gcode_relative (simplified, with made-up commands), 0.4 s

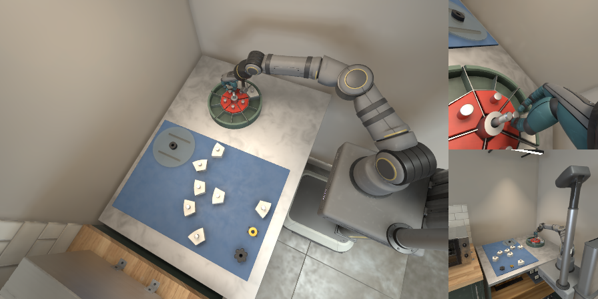R 677 -157 73, 2 0 -100, 100 0 2, 8, tips 13 25 104, 13 52 106, 6 37 56. Base. Camera 374 345 855, 24 -28 -93, -90 -43 -10

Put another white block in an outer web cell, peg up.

G91 G1 X-12.7 Y51.9 Z43.2 A0.0 B0.3 C-9.4 S16.3
M100 (thumb) -0.2 -4.6 0.0
M100 (index) 0.0 6.1 0.0
M100 (middle) 0.1 -1.0 3.8
